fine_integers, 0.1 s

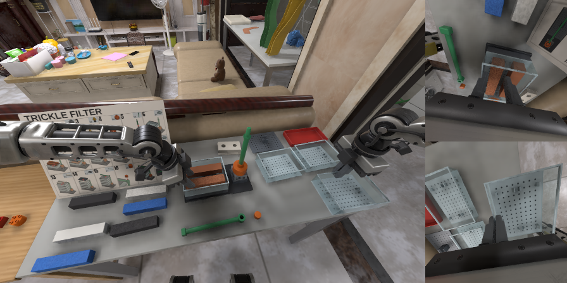R 375 -412 873, 0 0 -100, -99 -12 0, 3. L 378 64 854, 6 -36 -93, 99 15 0, 35. Base. Camera 119 -2 1314, 67 -2 -74, -3 -100 0
37518,-41163,87257,23476,-20859,70,264,37753,6428,85402,18445,21516,-3471,3465,0,0,0

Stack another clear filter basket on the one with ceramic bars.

33733,-37074,87757,23575,-20764,-123,0,37369,7019,87709,18537,21610,-3289,3465,1,-2,0
